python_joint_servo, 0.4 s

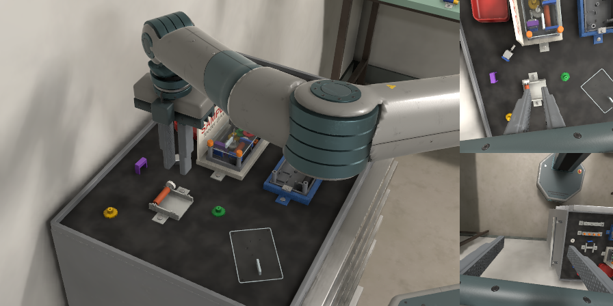R joints -42 137 78 106 -50 101 -116, 471 -224 416, 0 0 -100, 0 100 0, 128. L joints 104 59 -110 86 -81 83 -60, 630 475 94, -1 -1 -100, -100 -8 1, 22. Torso joints 790. Base. Camera 121 1153 858, 38 -65 -66, -85 -53 3
right.servo_j([-0.727, 2.396, 1.363, 1.855, -0.880, 1.761, -2.030])
right.gripper.move(0.128)
left.servo_j([1.817, 1.029, -1.925, 1.502, -1.418, 1.442, -1.046])
left.gripper.move(0.022)
torso.move(0.790)
base.move(0.000, 0.000, 0.000)

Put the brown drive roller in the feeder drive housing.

right.servo_j([-0.726, 2.395, 1.363, 1.857, -0.878, 1.761, -2.029])
left.servo_j([1.730, 0.997, -1.926, 1.388, -1.443, 1.369, -1.123])
